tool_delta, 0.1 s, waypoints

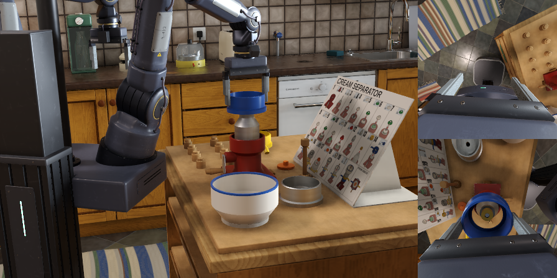R 96 298 1546, 0 100 -1, -95 0 -31, 103. L -329 221 1811, 0 100 0, 95 0 -31, 110. Base. Camera 1328, -1 26 97, 100 4 0

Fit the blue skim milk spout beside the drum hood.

R500500552500500502494 L500500500500500500500 B500500500
